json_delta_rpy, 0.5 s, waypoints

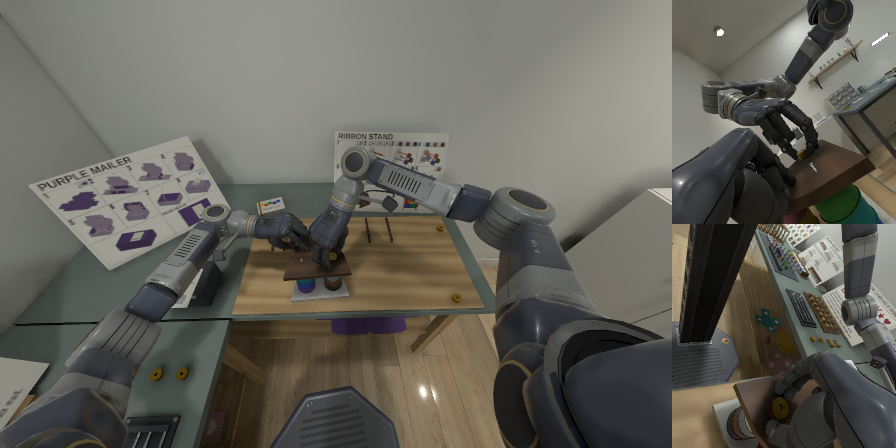R 440 -54 164, 0 0 -100, -66 75 0, 31, tips 15 24 124, 23 70 126, 7 70 125, -10 41 66, -22 39 59. L 484 13 155, -19 -69 -70, 18 67 -72, 0, tips 21 -44 80, 20 -47 124, 6 -44 75, -10 -40 66, -23 -38 59. Base. Camera 112 -13 642, 67 -10 -73, -15 -99 0

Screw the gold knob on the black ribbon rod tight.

{"right": {"position": {"x": 1.4, "y": -0.2, "z": -0.7}, "rotation": {"roll": -0.1, "pitch": 0.0, "yaw": -0.1}, "grip": 0.18, "thumb": {"thumb_x": -0.9, "thumb_y": 6.2, "thumb_z": 0.0}, "index": {"index_x": 0.0, "index_y": -10.1, "index_z": 0.1}, "middle": {"middle_x": 0.0, "middle_y": -8.3, "middle_z": 0.0}, "little": {"little_x": 0.1, "little_y": 0.1, "little_z": -0.2}}, "left": {"position": {"x": -1.1, "y": 0.0, "z": -11.7}, "rotation": {"roll": 0.9, "pitch": -0.2, "yaw": 0.0}, "thumb": {"thumb_x": -0.3, "thumb_y": 0.2, "thumb_z": -0.4}, "index": {"index_x": -1.0, "index_y": 10.9, "index_z": -4.8}, "middle": {"middle_x": 0.0, "middle_y": 0.0, "middle_z": -0.1}, "ring": {"ring_x": -0.4, "ring_y": -0.2, "ring_z": -0.4}, "little": {"little_x": 0.0, "little_y": 0.0, "little_z": -0.1}}, "base": {"forward": -0.4, "left": 0.2, "turn_left": 0.0}}
